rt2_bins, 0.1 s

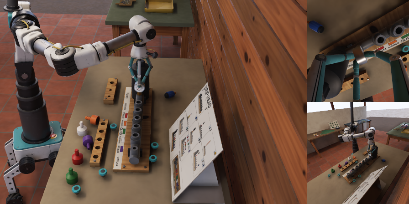R 536 -458 151, 0 0 -100, -98 -21 0, 17, tips 0 -13 198, 18 12 199, -9 0 196. Base. Camera 132 -1836 1024, 27 78 -56, 95 -31 2

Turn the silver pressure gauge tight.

0 129 127 128 128 128 89 252 128 126 129 129 129 128 128 129 128 128 128 128
